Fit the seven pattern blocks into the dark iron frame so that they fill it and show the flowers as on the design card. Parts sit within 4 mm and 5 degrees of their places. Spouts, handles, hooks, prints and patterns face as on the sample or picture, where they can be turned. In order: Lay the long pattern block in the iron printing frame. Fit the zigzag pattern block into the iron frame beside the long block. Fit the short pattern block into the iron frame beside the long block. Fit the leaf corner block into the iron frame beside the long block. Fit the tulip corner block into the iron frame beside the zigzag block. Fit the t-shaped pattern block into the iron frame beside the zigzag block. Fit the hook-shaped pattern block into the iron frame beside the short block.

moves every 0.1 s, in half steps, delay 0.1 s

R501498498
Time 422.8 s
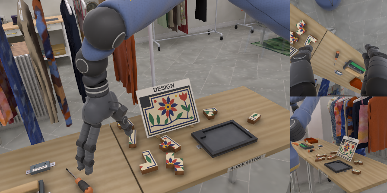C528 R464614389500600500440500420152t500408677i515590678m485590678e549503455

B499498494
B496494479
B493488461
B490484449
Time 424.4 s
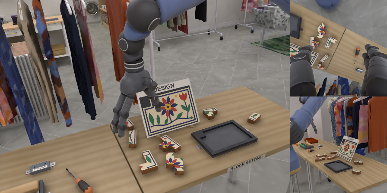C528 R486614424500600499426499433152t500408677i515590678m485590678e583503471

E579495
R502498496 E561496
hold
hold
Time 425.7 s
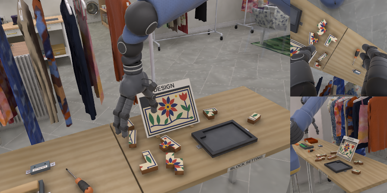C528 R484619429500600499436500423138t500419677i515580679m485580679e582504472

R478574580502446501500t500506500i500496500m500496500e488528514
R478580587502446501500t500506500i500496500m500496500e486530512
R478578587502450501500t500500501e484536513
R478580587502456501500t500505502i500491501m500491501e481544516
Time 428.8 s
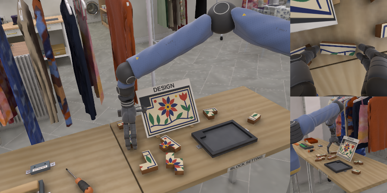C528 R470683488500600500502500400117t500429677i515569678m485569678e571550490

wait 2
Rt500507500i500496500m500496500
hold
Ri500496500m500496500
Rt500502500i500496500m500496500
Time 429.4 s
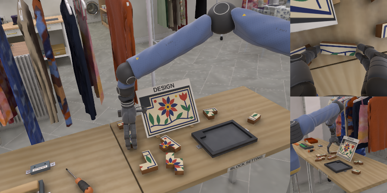C528 R470683488500600500502500400109t500435677i515566678m485566678e571551490

Ri500496500m500496500
Ri500496500m500496500
Rt500502500i500496500m500496500
Rt500498500i500496500m500496500
Rt500499500i500501500m500501500
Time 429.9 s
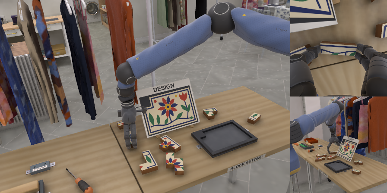C528 R470683488500600500502500400104t500435677i515562678m485562678e571551490

Rt500504500i500498500m500498500
Rt500510500i500494500m500494500
Rt500513500i500491500m500491500
Rt500511500
Rt500512500i500490500m500490500
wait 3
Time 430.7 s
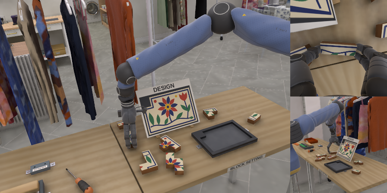C528 R470683488500600500502500400101t500437677i515561678m485560678e571551490

R500482497
R500466497
R501442496
R504432491
R512442476
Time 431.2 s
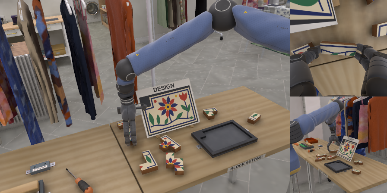C528 R470677488500600500502500400101t500437677i515561678m485560678e572547490

R523466460
R541486438501502498500e516482509
R556494424501504498500e522482513
R575496418498506499500e533486526
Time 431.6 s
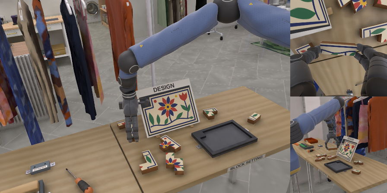C528 R474669481500600500502500400101t500437677i515561678m485560678e576540491

R588498420498508499500e542490534
R601498432498510499500e549492539
R608498444498512499500e553496542
R615498458498516499500e562500548
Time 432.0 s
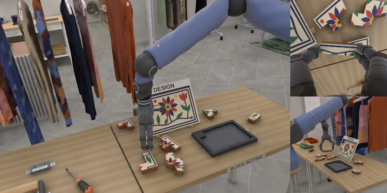C528 R492669465500600501496501400101t500437677i515561678m485560678e586536498

R618498468498520499500e566500549
R620500482500524497500e572504550
R621498492500530497500e578504549
R622498500497534498500e587506551
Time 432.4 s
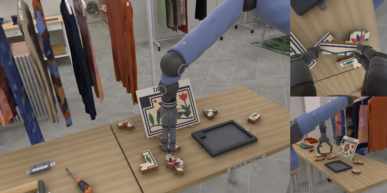C528 R517669458499600501482501402101t500437677i515561678m485560678e600535508

R622498507498538499500e592506550
R622498514500542497500e596506548
R619498518500546497500e600510546
R618498524500550497500e607510543
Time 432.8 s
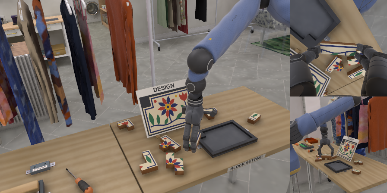C528 R542669460499600501457500410101t500437677i515561678m485560678e619535518

R617498528500554497500e613512540
R616502533500556497500e618516536
R612508535500556497500e619520532
R598522532501552498500e603530528
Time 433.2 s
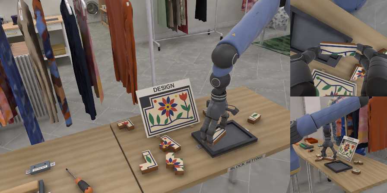C528 R567669466500600500426500433101t500437676i515561678m485560678e643537526

R579530526501544498500e584534522
R555530519501530498500e558530514
R532518510501518498500
R515508503
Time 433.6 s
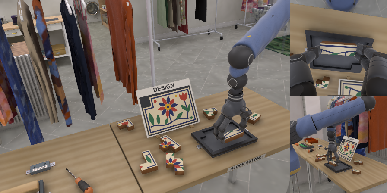C528 R584675472500600500409500460101t500437677i515561678m485560678e661543531

hold
hold
hold
R502504494
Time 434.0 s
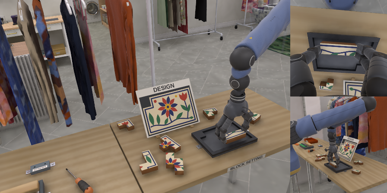C528 R586676473500600500407501463101t500437677i515561678m485560678e663544531

R504512491498502499500
R501516491
R500516493
R502512494
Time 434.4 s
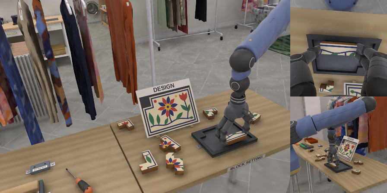C528 R587679472501600500407501464101t500437677i515561678m485560678e662546532

R501506496
hold
hold
R501498496500498500500
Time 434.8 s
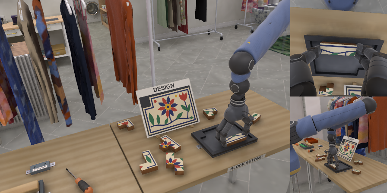C528 R587681472501600500407501464101t500437677i515560678m485560678e661547532

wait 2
Rt500509500i500493500m500493500
R501496496t500503500i500498500m500498500
Rt500499500i500501500m500501500
Rt500498500i500502500m500502500
Rt500497500i500504500m500504500
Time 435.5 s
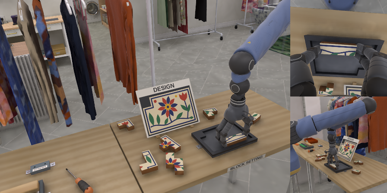C528 R587681472501600500407501464103t500435676i515561678m485561678e661547532

Rt500496500i500505500m500505500
Rt500496500i500507500m500505500
Rt500498500i500508500
Ri500508500
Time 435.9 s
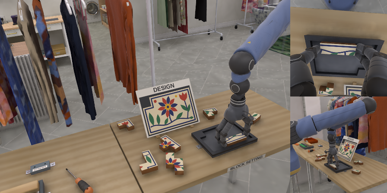C528 R587681472501600500407501464111t500431676i515564678m485566678e661547532

hold
Ri500505499
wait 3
R499484494t500509500i500493500m500491500
R499468494t500513500i500488500m500488500
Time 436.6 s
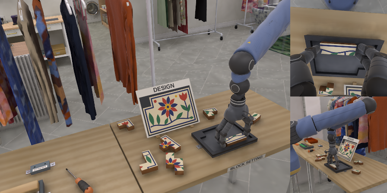C528 R587681472501600500407501464114t500431676i515569678m485567678e661547532

R493452493500496500500i500488500m500488500e512470494
R482446490500492500500i500488500m500495500e504460491
R463460479500482500500t500503500i500495500m500495500e469470488
R441480469500472500500t500503500i500495500m500497500e436484487
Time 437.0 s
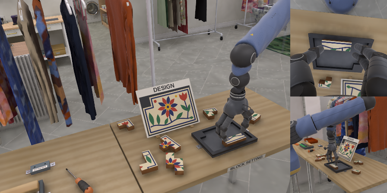C528 R585671471500600500408500460089t500443676i515555678m485555678e661541530

R413494456500460500500t500497500i500497500m500495500e401492484
R397498448500452500500t500498500i500498500m500499500e382494476
R389498442500446500500t500502500i500499500m500499500e375496469
R386498440499446502500t500508500i500496500m500496500e380496462
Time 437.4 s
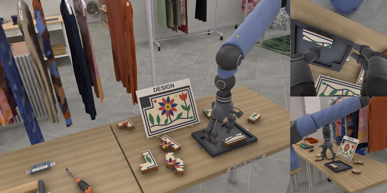C528 R566670461501600500425501434087t500442677i515552678m485551678e641537526

R388498441499446502500t500501500i500499500m500499500e385498459
R388498441500444503500t500501500i500501500m500501500e388498454
R388498441500444503500i500502500e395502451
R389500442500448503500e400504447
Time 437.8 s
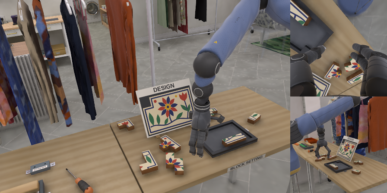C528 R542670449501600500457500409082t500446677i515551678m485551678e615536516

R402508448499454502500e414508452
R419514458499462502500e428510457
R445514471500474503500
R467510482500484503500
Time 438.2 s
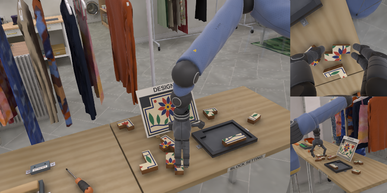C528 R523673440501600500488500401083t500446677i515552678m485552678e595536505

R487504491500492503500
hold
hold
R500514497
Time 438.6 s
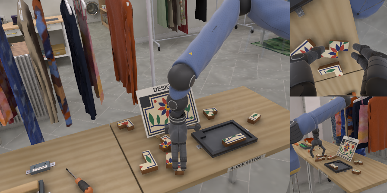C528 R520674438500600500493500400083t500446677i515552678m485552678e591537503

R499528494
R499536494
R500532497
R500524497
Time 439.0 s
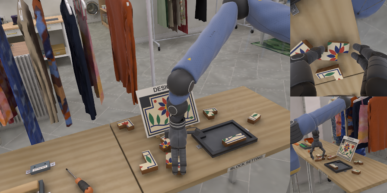C528 R519680438500600500493500400083t500446677i515552678m485552678e589541503

R501514496
R501506496
hold
hold
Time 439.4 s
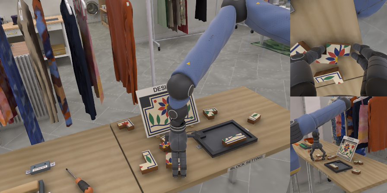C528 R520683438500600500493500400083t500446677i515552678m485552678e588544503

hold
Rt500505500i500495500m500495500
hold
Rt500505500i500495500m500495500
Rt500505500i500495500m500495500
Rt500505500i500495500m500495500
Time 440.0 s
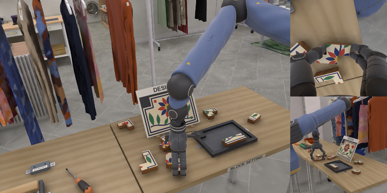C528 R520683438500600500493500400073t500451677i515547678m485547678e588544503

Rt500505500i500495500m500495500
Rt500501500i500499500m500495500
Rt500503500i500498500m500498500
Rt500507499i500495499m500496499
Rt500512498i500492499m500493499
Rm500492499
Rt500512498i500491499m500491499
hold
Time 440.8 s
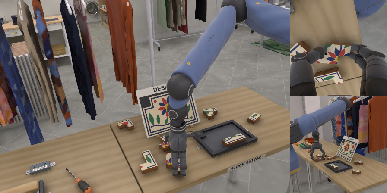C528 R520683438500600500493500400066t500455676i515544678m485543678e588544503

hold
R500482497
R501466498e510476500
R503444500e518460498
R508434503500504500500e526456501
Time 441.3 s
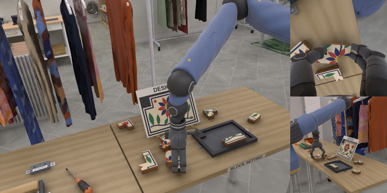C528 R520679438500600500493500400065t500455676i515544678m485543678e589542503

R521444512500512500500
R539466525500522500500
R563486542500534500500
R583494556500544500500e588506556
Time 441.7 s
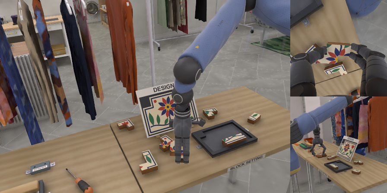C528 R526669442499600500481500402065t500455676i515544678m485543678e597535506

R601498565500552500500e604508561
R607498570500556500500e617510560
R609498571501558498500e625512558
R609498571500558497500e628514551
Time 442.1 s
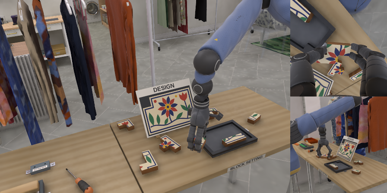C528 R547669457498600500446499416065t500455676i515544678m485543678e618536518

R607498570500558497500e634514545
R606500569501558498500e636516539
R592508560501550498500e620522530
R576514548501540498500e597524522
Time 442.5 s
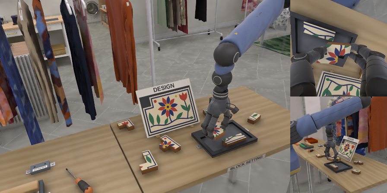C528 R569670472499600500416499446065t500455676i515544678m485543678e647538528

R552516534501528498500e567520513
R531512519501518498500
R513504506
hold
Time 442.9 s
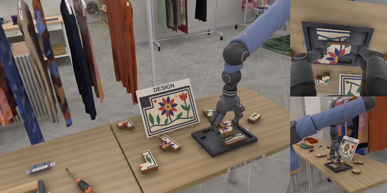C528 R579673479499600500407499462065t500455676i515544678m485543678e662542531

hold
hold
R501508498
R501516498
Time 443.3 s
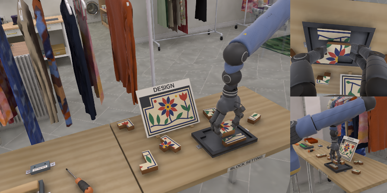C528 R580673479499600500407499462065t500455676i515544678m485543678e662542531

R500518497
R500514497
R501512496
R501512496
